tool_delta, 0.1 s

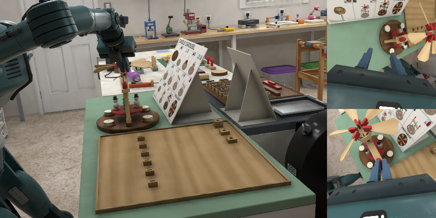R -144 216 1188, 11 79 60, 99 -1 -17, 7. L -217 238 1533, 32 83 -47, -32 -37 -87, 48. Base. Camera 450, -2 29 96, 100 8 0

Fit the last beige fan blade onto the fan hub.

R546483510511500486493 L499500500500500500500 B500500500
